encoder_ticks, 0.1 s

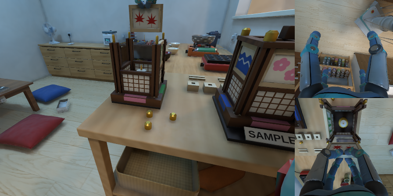R joints 96 72 -75 82 105 -98 42, 513 -368 275, 1 1 -100, 99 -17 1, 10, tips 0 -12 122, 11 0 123, 0 12 122, -12 0 122. L joints 111 102 -81 115 -62 103 -51, 338 408 332, 0 0 -100, 0 -100 0, 126, tips 0 73 123, 73 0 123, 0 -73 123, -73 0 123. Torso joints 393. Base. Head -41 30. Camera 146 -59 229, 66 -57 -50, -65 -76 0
3135,2868,1192,2985,3243,933,2521,10,0,-12,122,11,0,123,0,12,122,-12,0,122,3309,3208,1123,3361,1347,3222,1468,126,0,73,123,73,0,123,0,-73,123,-73,0,123,393,0,0,2048,1585,2388

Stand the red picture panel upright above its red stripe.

3128,2871,1193,2992,3241,940,2525,0,0,6,111,-16,0,103,1,-14,104,12,0,105,3309,3208,1123,3361,1347,3222,1468,126,0,73,123,73,0,123,0,-73,123,-73,0,123,393,0,0,2048,1585,2388
